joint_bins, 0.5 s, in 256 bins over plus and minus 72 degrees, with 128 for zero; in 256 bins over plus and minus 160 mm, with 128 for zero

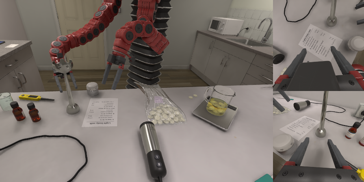R joints -12 18 3 7 69 -23 90, 685 168 946, 18 88 -44, 98 -21 -2, 60. L joints 23 7 29 32 66 -33 7, 565 350 1003, 49 8 -87, -9 -99 -14, 80. Torso joints 792. Camera 907 835 1337, -63 -57 -53, -69 72 6

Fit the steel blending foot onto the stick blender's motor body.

114 125 129 134 110 133 162 190 130 126 127 125 105 133 143 254 128
